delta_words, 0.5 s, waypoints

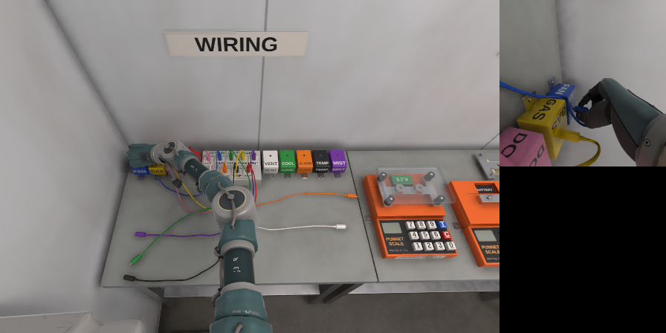R -381 843 593, -38 63 68, -91 -12 -40, 0, tips 13 37 124, 17 60 126, 7 45 62, -10 43 55, -22 42 51. Base. Camera 910, 1 84 54, 100 -1 0

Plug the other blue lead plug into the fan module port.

R right 5 down 9 away 3 tipnear 1t505527488i504469486m500500501r500500500l501499500 B500500499
